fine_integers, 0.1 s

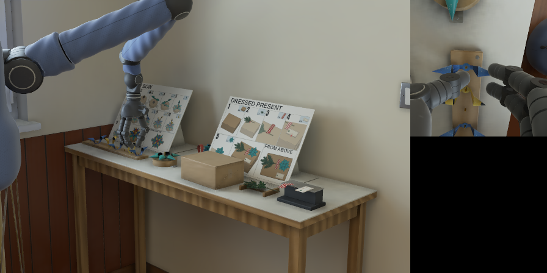R 387 -631 70, -1 1 -100, -54 84 1, 24, tips 0 -24 177, 15 23 178, -15 22 178. Base. Camera -2056 -442 645, 96 -19 -22, -19 -98 1
38673,-63136,7036,8911,-30105,-221,2392,0,-2394,17658,1517,2258,17789,-1517,2238,17783,0,0,0

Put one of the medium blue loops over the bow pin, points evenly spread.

38670,-63119,6284,8910,-30101,-231,2365,0,-2334,17648,1517,2190,17785,-1517,2218,17777,1,-4,-3
